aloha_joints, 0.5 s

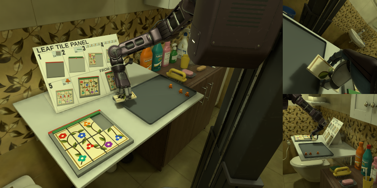R joints 18 52 -43 86 -89 79 73, 328 -246 65, 0 0 -100, -49 87 0, 45, tips 12 9 104, 20 67 105, 5 67 105, -9 35 47, -18 35 43. Torso joints 927. Base. Camera 229 502 577, 3 -83 -55, -100 -7 5
[0.317, 0.908, -0.750, 1.502, -1.556, 1.380, 1.275, 0.56, 0.012, 0.009, 0.104, 0.020, 0.067, 0.105, 0.005, 0.067, 0.105, -0.009, 0.035, 0.047, -0.018, 0.035, 0.043, 0.927, 0.000, 0.000, 0.000]

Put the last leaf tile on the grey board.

[0.910, 0.742, -1.558, 1.369, -1.420, 1.418, 0.910, 0.38, 0.013, 0.025, 0.102, 0.019, 0.057, 0.104, 0.005, 0.061, 0.104, -0.009, 0.035, 0.047, -0.018, 0.035, 0.043, 0.927, 0.000, 0.000, 0.000]
